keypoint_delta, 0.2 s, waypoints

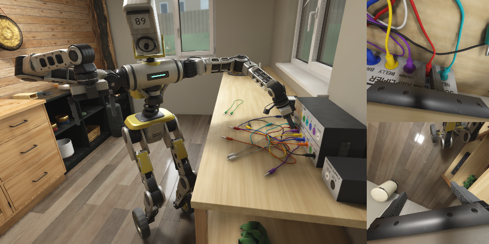R -319 247 684, 0 100 0, 85 0 53, 110. L 524 465 982, 44 89 -10, 20 1 98, 13. Base. Camera 507, -2 38 92, 100 6 0

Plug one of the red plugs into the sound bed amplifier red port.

R500500500 L498500500503500516496500485 B500500500
